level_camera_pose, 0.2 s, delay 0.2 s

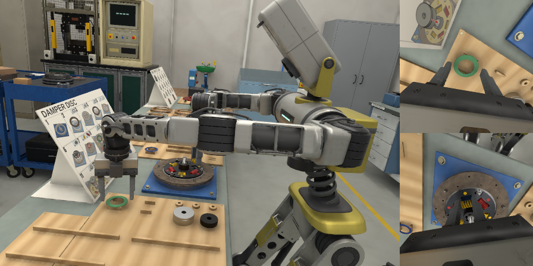R 19 392 927, 0 100 0, 44 0 -90, 25. L -200 424 701, 0 100 0, 98 0 22, 68. Base. Camera 457, 2 30 95, 100 -8 0
R505598482500600500544500410025 L450606425500600500598500522068 B500500500

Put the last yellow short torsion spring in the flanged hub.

R505602482500600500544500410016 L450608425500600500598500522068
